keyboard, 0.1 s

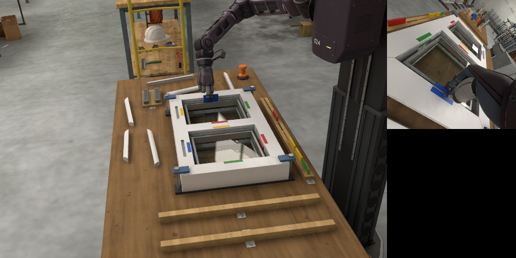R 24 750 1494, -2 99 11, 5 11 -99, 0, tips 13 33 105, 20 44 106, 4 45 105, -8 36 47, -18 35 43. Base. Camera 1675, -3 52 85, 100 5 0

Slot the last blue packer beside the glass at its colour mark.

> s1 i2
